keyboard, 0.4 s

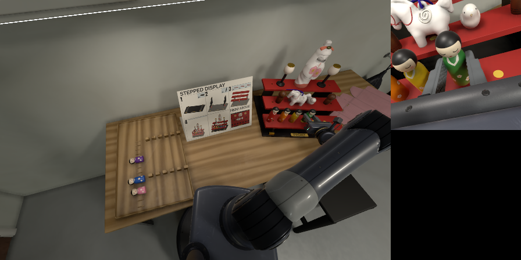R 627 691 538, 4 26 96, 100 0 -4, 31. Base. Head 6 57. Camera 825, 0 84 54, 100 0 0

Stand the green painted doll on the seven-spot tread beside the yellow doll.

> a2 x31
